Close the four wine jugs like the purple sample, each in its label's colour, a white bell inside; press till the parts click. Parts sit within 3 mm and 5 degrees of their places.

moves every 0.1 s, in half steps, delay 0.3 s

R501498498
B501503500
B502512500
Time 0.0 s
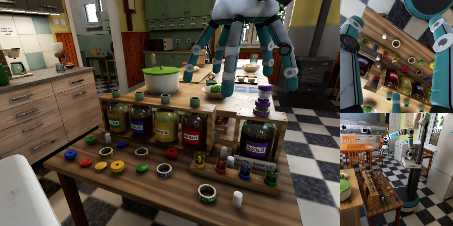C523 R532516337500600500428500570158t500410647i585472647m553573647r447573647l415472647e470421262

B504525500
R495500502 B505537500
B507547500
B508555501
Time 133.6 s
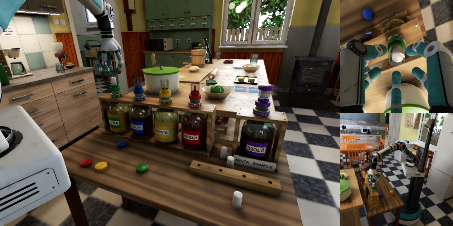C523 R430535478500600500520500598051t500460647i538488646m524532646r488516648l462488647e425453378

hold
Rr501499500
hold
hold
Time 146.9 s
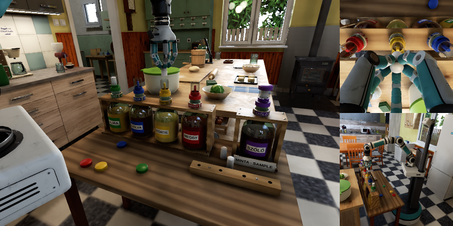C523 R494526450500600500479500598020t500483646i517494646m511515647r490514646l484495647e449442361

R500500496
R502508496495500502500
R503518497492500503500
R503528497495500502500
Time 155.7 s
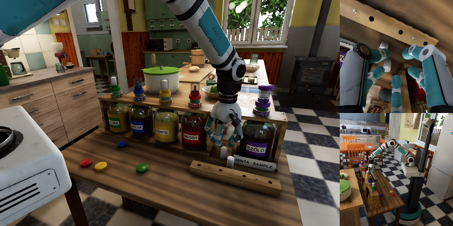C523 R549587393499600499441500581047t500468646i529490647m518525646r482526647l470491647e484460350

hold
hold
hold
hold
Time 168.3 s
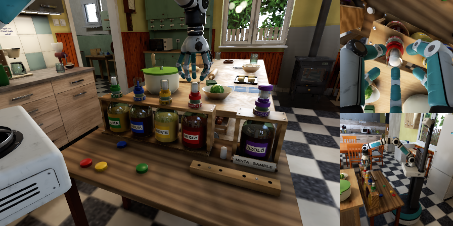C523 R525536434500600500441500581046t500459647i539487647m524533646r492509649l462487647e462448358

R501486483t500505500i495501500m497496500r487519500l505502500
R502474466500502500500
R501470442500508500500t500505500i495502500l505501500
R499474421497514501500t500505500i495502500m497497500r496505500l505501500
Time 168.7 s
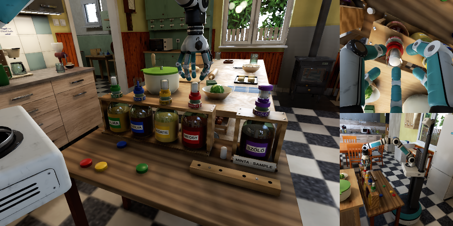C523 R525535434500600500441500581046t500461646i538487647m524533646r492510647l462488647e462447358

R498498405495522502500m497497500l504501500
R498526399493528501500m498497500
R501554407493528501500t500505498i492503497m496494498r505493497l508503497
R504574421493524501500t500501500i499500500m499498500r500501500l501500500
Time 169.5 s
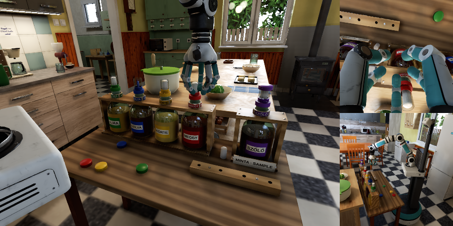C523 R526544402498600494465505594043t500470646i528491646m518524646r483523646l473491646e459436343

R527602468498508499500
R533602475498506499500
R537600481498506499500
R541598485
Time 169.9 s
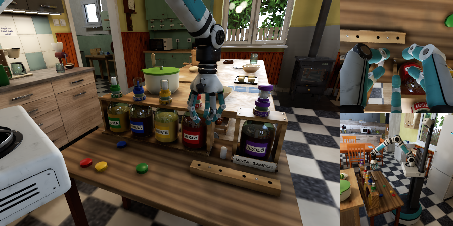C523 R530566392496600492475507597046t500469647i529490646m518525646r482525647l471490646e467442345

R542588490
R538574493
R530556496
R521538496
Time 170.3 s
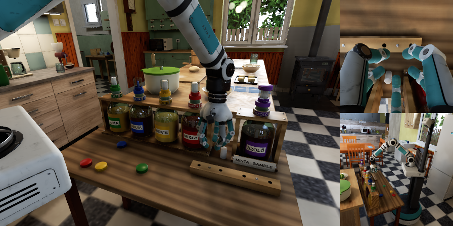C523 R538588389495599490478508597046t500469647i529490646m518525646r482525647l470490646e479455350

R512518498
hold
hold
hold
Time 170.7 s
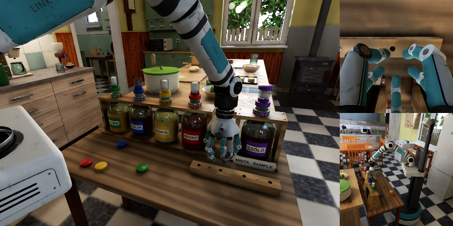C523 R544599388496599491478508597046t500469647i529490646m518525646r482525647l470490646e486466352

hold
hold
R498498499
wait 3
Rr491513500
Rr485521504
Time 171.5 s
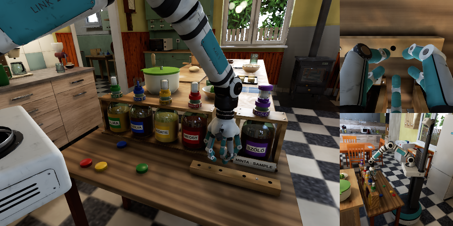C523 R544600388496599491478508597046t500469647i529490646m518525646r482525647l470490646e486466352

Rr485521503
Rr484522500
Rr484522497
Rr484522495
Rr484521493
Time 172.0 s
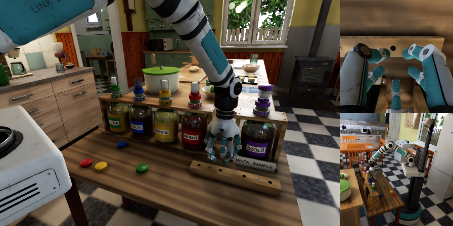C523 R544599388496599491478508597060t500469647i529490646m518525646r469542650l470490646e486466352

Rr485521490
Rr485520488
Rr488517489
Rr492512491
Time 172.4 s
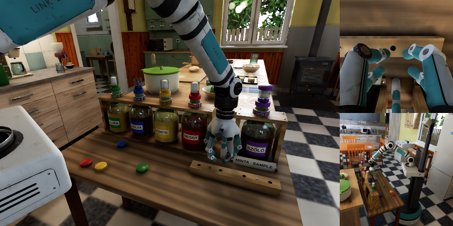C523 R544599388496599491478508597081t500469647i529490646m518525646r451568646l470490646e486466352

Rr494509493
R498500499
R499514497
R501530498
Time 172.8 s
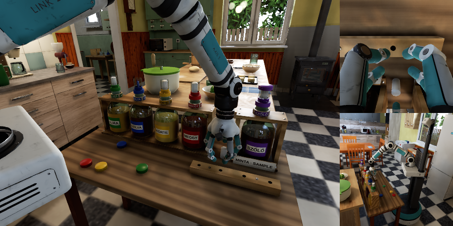C523 R544600388496599491478508597099t500469647i529490646m518525646r435589634l470490646e486466352

R501530498r499501499
R501520498
R499510497
R497502497
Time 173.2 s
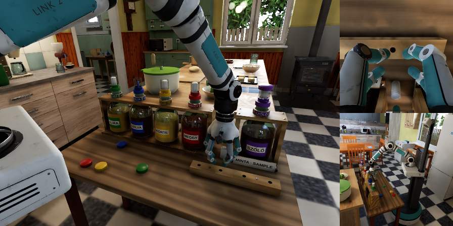C523 R544603388496599491478508597103t500469647i529490646m518525646r432594630l470490646e487469353

R493498486
R489498476
R488498468
R485498465
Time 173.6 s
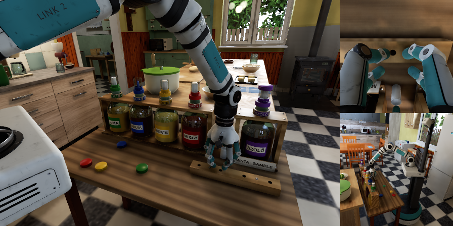C523 R544606388496599491478508597103t500469647i529490646m518525646r432594630l470490646e488470354

R485498465
R487498470
R492498483
R498496495
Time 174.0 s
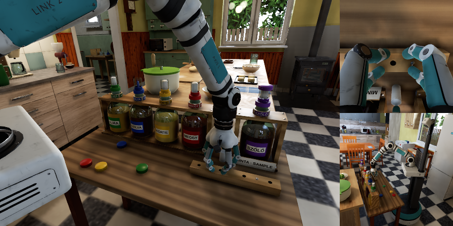C523 R542606382496600491478508597103t500469647i529490646m518525646r432594630l470490646e488467351

R499488497
R499474497
R498456499
R498446499
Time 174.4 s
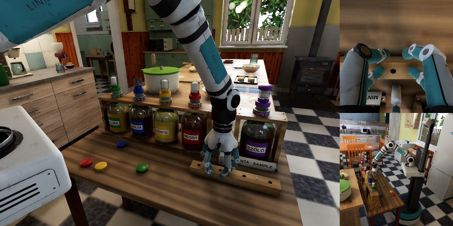C523 R540606378496600491478508597103t500469647i529490646m518525646r432594630l470490646e487465349

R500462500
hold
hold
R499498497
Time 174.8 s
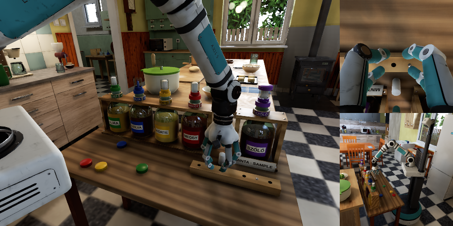C523 R540598378496600491478508597103t500469647i529490646m518525646r432594630l470490646e484459348

hold
R500498500r518476517
R504498506r520473517
R505498513r519474513
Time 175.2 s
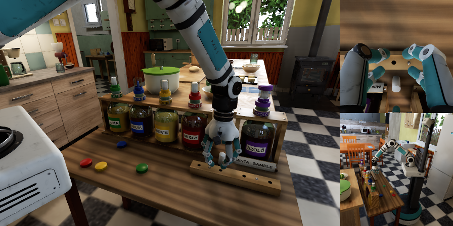C523 R540596378496599491478508597103t500469647i529490646m518525646r432594630l470490646e484459347

R507496518503500499500r512484504
R509496524r508489501
R511496524505500498500r507490500
R512496527505500498500r506491500
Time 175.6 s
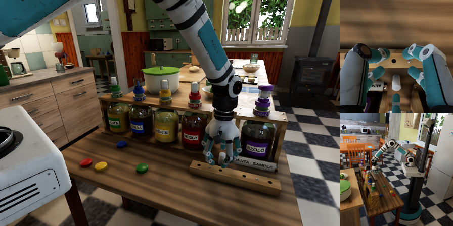C523 R541596380496599491478508597083t500469647i529490646m518525646r449570646l470490646e484459348

R511494529505500498500r506491500
R511496529505500498500r507491500
R512496527505500498500r507490500
R512496527505500498500r507490500
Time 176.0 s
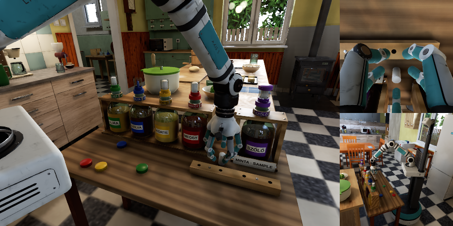C523 R544596385497600494478505597072t500469647i529490646m518525646r459556647l470490646e484461350

R512496527505500498500r507490500
R512496527505500498500r507491500
R512496527r507491500
R512494527503500499500r507491500
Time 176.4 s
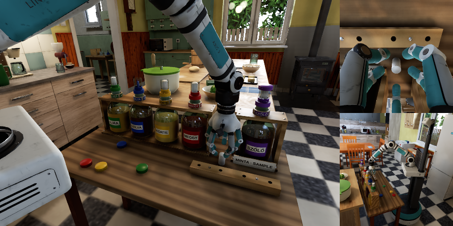C523 R546595392498600497478502598063t500469647i529490646m518525646r467545647l470490646e485463351

R509494524r507490500
R507496518r503496500
R505498513t500504498i494502498m496495498r502497498l506502498
R503498508t500499500i501500500m500501500r503496500l499500500
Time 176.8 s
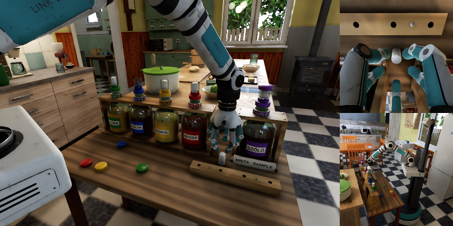C523 R549594399499600500478500598054t500469646i529490646m518525646r475535647l470490646e485466353

hold
Rt500498501l497499501
Rm501501501
hold
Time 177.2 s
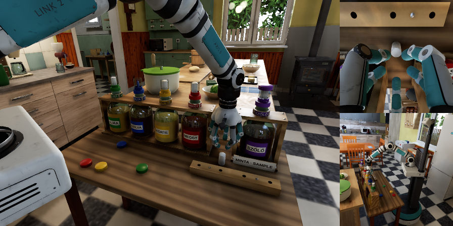C523 R551594402500600500478500598046t500471646i527491646m517523645r479529646l473491646e486468355

R499510497t500503500i497501500m499498500r502497500l503501500
R498532495501502498500t500505500i496502500m497496500r503496500l504502500
R497548492m497496500r503496500l504502500
R499550493t500505500i496501500m497496500r503496500l505502500
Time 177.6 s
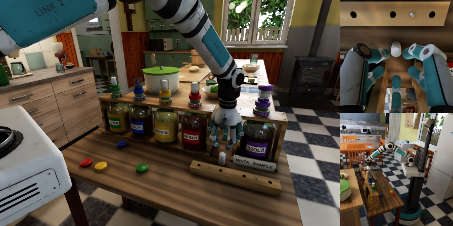C523 R551594402500600500478500598047t500469646i530490646m518526647r481526647l470490646e486468355

R500540496t500505500i496501500m497496500r503496500l505501500
R499524497t500505500i496501500m497496500r503496500l505501500
R498512499t500505500i496501500m497496500r503495500l505501500
Rt500505500i496501500m497495500r503495500l505502500
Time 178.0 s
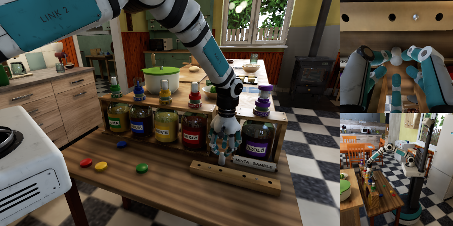C523 R550603401500600500479500598037t500474646i526492646m515522647r484522647l474492647e488473356

Rt500505500i496501500m497495500r503495500l505502500
Rt500505500i495502500m497495500r504495500l505502500
Rt500500499i495502500m499499499r501499499l505502500
Rt500499499i495502500l501500499
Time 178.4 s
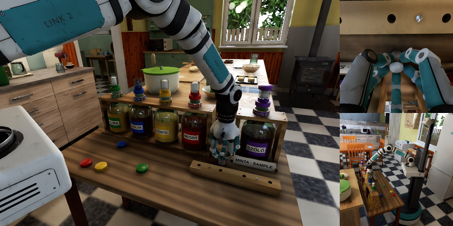C523 R550607401500600500479500598025t500480647i522493647m512517647r488517647l480493647e489476357

Rt500505498i496501498m496494497r504494497l505501497
R497488497t500509497i493502495m493490495r507490495l509503495
R490472493t500511495i488504492m491487492r510487492l514505492
R477452488
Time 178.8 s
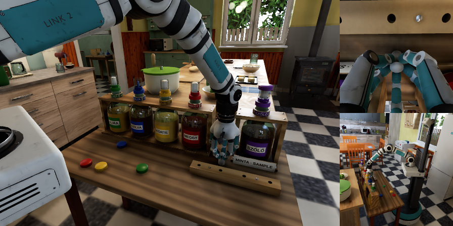C523 R550607401500600500479500598023t500481647i518494648m512516647r489516647l483494648e489476357

R460438482i489504494m491488493
R443428482t500510495
R430420485l512504493
R425416491
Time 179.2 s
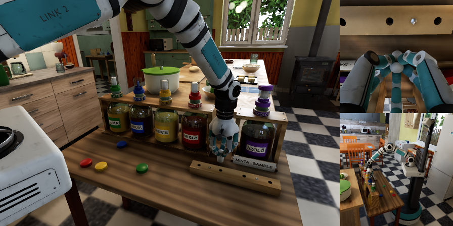C523 R548602400500600500479500598019t500482647i517494646m511514647r490514647l484495647e486470355

R426416500
R426418509
R425418517
R426418525
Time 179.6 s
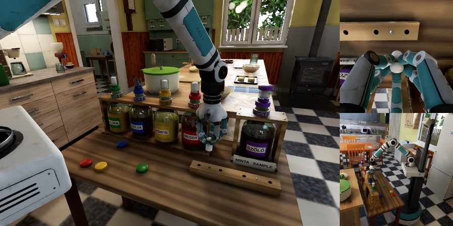C523 R534585397501600501479500598019t500482647i517494646m510515647r490514647l484495646e475452351

R429418532
R430420540
R433422545
R435426550t500511495i490503495m492487492r508487492l512504494
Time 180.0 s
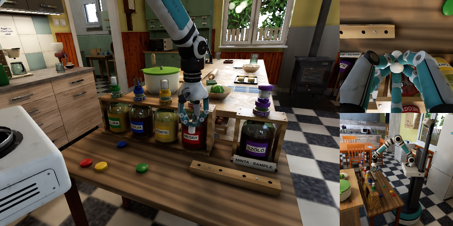C523 R518567401501600500479500598019t500482647i517494646m510515647r490514647l484495646e461439346

R437428555
R437432560
R439434565
R439438570
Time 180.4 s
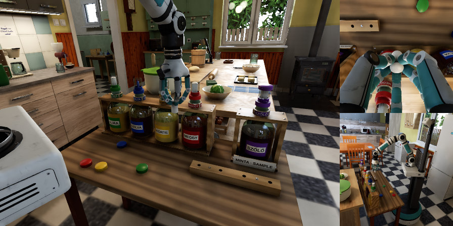C523 R503550411501600500479500598019t500482647i517494646m510514647r490514647l484495646e449432344

R442442573
R443448576
R442454579
R442462584
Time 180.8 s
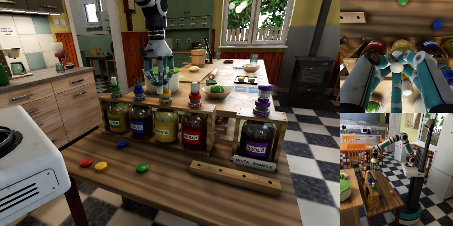C523 R489536426501600500479500598019t500482647i517494646m511514647r490514647l484494647e443431345

R440472587
R442482584
R448494575
R457504558t500512494i491503496l511504494
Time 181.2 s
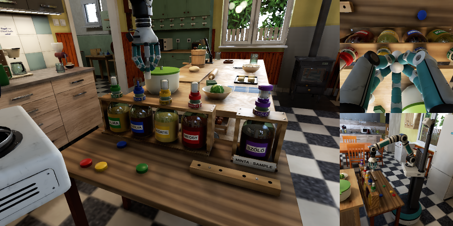C523 R476526444501600500479500598019t500482647i517494646m511514647r490514647l484494647e440434353

R469508541
R481506522
R492502508
hold
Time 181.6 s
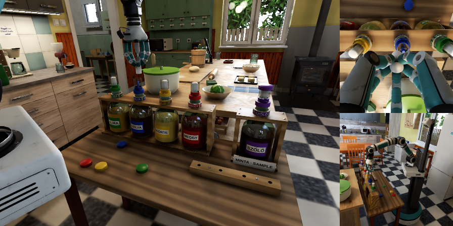C523 R465525461501600500479501598019t500482647i517494646m511514647r490514647l484495647e438442365

hold
R500498496
R500504496
R501514494
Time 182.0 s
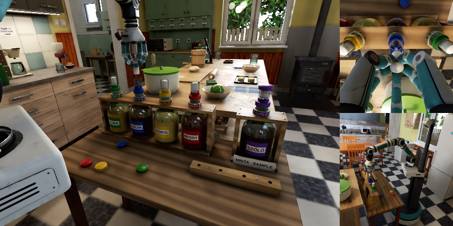C523 R462526465500600500479500598019t500482647i517494647m511514647r490514647l484495647e437444367

R502524494
R502530496
R502532496
R500532496
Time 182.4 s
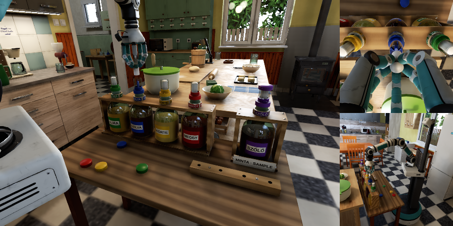C523 R462528464500600500479500598019t500482647i517494647m511514647r490514647l484495647e437444367

R500528496
R499518497
R499510497t501513493m491486491r507487492
hold
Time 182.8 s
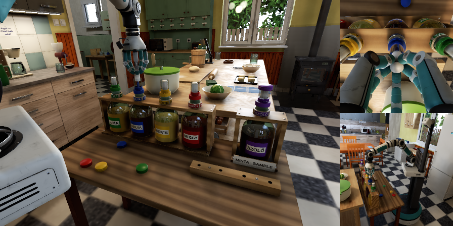C523 R463535464500600500479500598019t500482647i517494647m511514647r490514647l484495647e438445368

hold
hold
hold
hold
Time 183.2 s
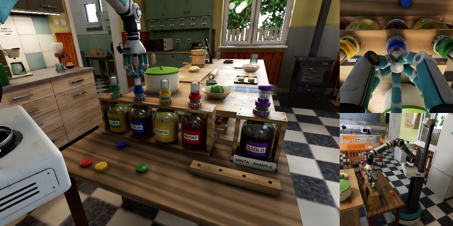C523 R462538464500600500479500598019t500482647i517494647m511514647r490514647l484494647e438446369

R502496496
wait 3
R500500496t500506497i496502498m496493496r504493497l505502498
Rt500499500i499500500m500499500r500499500l501500500
Ri501500500m500501500r500501500l499500500
R501496498m500501500
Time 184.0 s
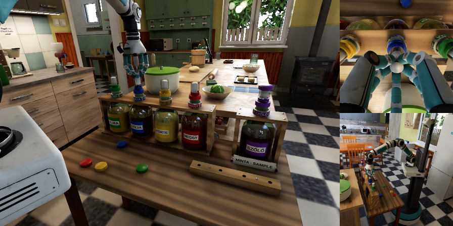C523 R463538464500600500479500598019t500482647i517494647m511514647r490514647l484494647e438446369

R501484498t500500499i501500499m500501499r500501499l499500499
R500474496t500499499m501501499r499501499
R500478496t500495499i505498499m503504499r497504499l495498499
Rt500492500i507498500m505506500r495506500l492498500
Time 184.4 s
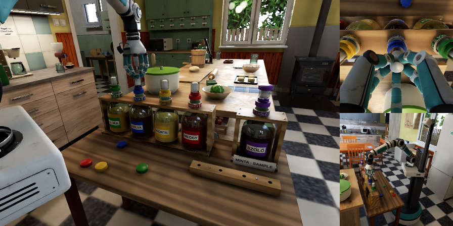C523 R463538464500600500479500598023t500481647i519494647m512516648r489516648l482494647e438446369

Rt500490500i510497500m506508500r494508500l490497500
Rt500492500m505507500r495507500l491497500
Rm503504500
Rl497499500
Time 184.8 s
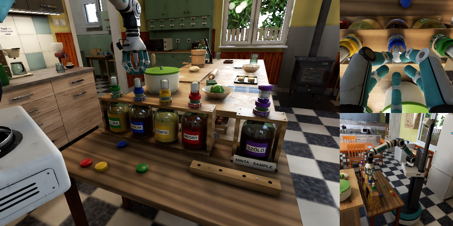C523 R463535464500600500479500598034t500474647i524492646m515520647r486520647l477492646e438445368

hold
hold
hold
hold
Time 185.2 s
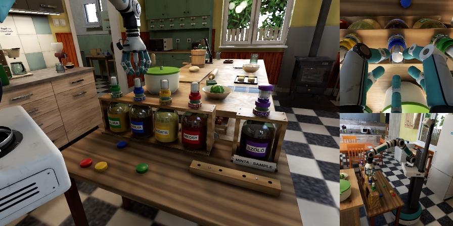C523 R463535464500600500479500598047t500468646i530490646m519525647r482525646l470490646e438445368

R491488485t500497500i503499500m502503500r498503500l497499500
R480478470t500494500i507498500m504506500r496505500l494498500
R468476449t500492500i509497500m505507500r495507500l492497500
R457484433
R449506426l496499500
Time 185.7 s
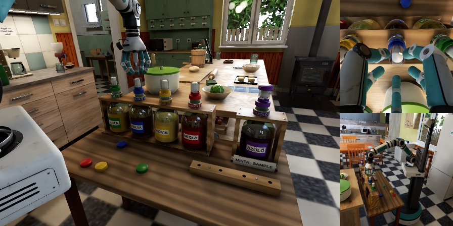C523 R462534463500600500479500598048t500468646i530490646m519526647r481526646l469490646e437444367

R447532422
R452556431499498502500t500499500
R458572442
R465586454
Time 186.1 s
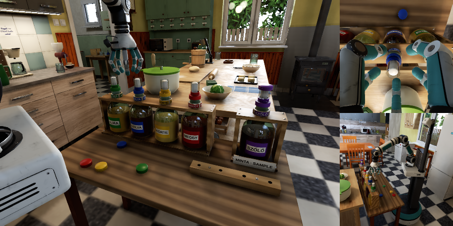C523 R453532450501600501479499598064t500460646i539487646m524532647r477532647l462487646e432435356

R470592463
R477598473
R482600481
R487602490
